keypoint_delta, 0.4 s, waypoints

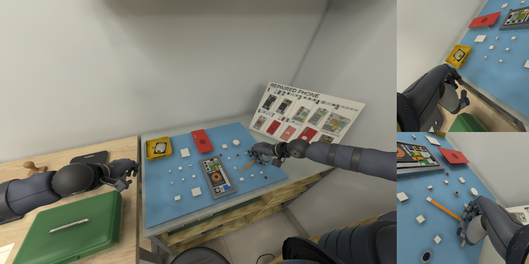R 288 563 399, -3 100 5, -62 -6 79, 0, tips 18 35 106, 19 55 107, 6 43 69, -10 40 61, -21 40 55. L -258 489 254, 0 100 0, -20 0 -98, 6, tips 18 -32 106, 18 -61 108, 7 -43 74, -10 -40 66, -21 -39 59. Base. Camera 1458, 0 68 73, 100 0 0

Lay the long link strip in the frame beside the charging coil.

R501476499503501497498500504t500505497i501496498m500500495r500501496l500500497 L500500500499500495501500504t500500500i500500500m500500500r500500500l500500500 B500500500
